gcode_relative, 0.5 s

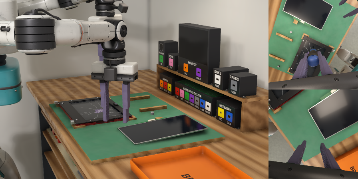R 395 -330 98, 0 0 -100, 82 -57 0, 50. L 427 -93 214, 0 0 -100, -78 -63 0, 31. Base. Camera 112 -1463 489, 28 93 -25, 96 -29 -2

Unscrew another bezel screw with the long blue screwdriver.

T2 G91 G1 X-42.3 Y-4.1 Z4.0 A-0.3 B-0.4 C-61.0 S0.4
